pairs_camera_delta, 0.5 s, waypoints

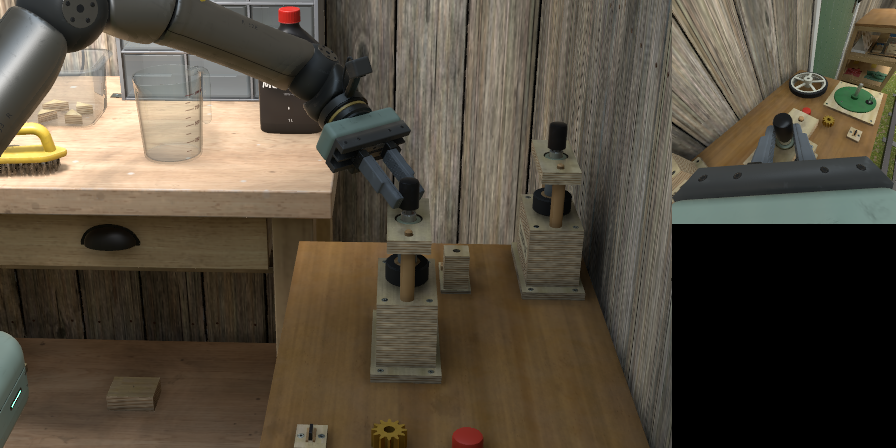R 85 -38 1327, 52 74 -42, -80 26 -54, 24. Camera 748, -1 -91 -42

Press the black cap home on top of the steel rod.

position x=+2 y=+9 z=+3 grip=-12
